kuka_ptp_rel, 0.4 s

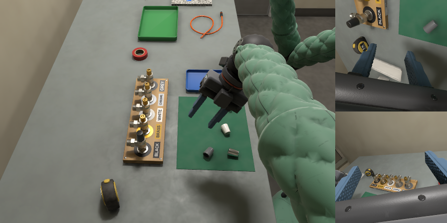R joints 0 36 57 141 -96 74 3, 480 -537 375, 94 34 -7, 33 -93 -14, 110. L joints 111 10 -108 120 -107 84 -1, 618 -139 169, 51 10 -85, -81 40 -44, 50. Torso joints 651. Camera 757 301 753, -7 -63 -77, -99 14 -2

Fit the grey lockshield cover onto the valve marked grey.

R: PTP_REL {A1 0.02, A2 0.04, A3 -0.05, A4 0.04, A5 -0.05, A6 -0.01, A7 0.07}
L: PTP_REL {A1 -0.67, A2 -7.52, A3 -4.18, A4 -3.34, A5 8.70, A6 6.66, A7 -17.41}
